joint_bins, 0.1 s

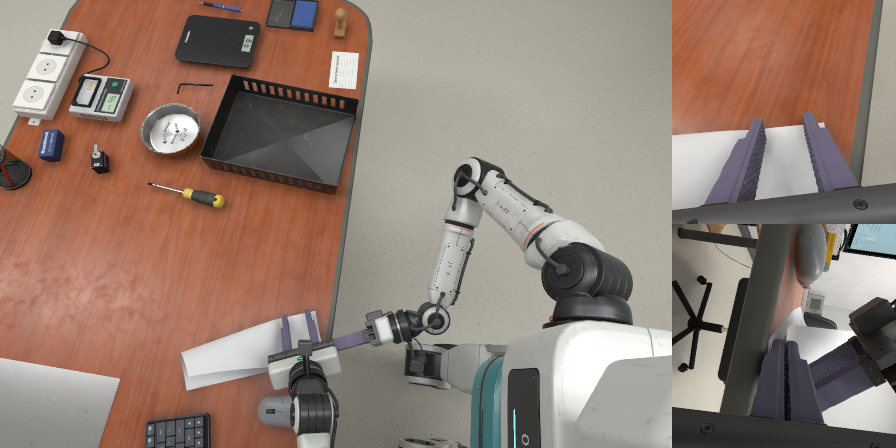R joints 30 53 -93 121 -62 -58 -162, 438 -106 755, 91 38 -16, 14 6 99, 2. L joints 74 12 -97 88 -119 35 19, 492 -165 758, 27 -65 -71, -92 -38 0, 40. Torso joints 267. Camera 396 -53 1683, 4 -35 -94, -99 -14 1

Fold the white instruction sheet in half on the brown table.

128 128 128 128 128 128 128 1 134 131 128 133 132 130 129 79 128
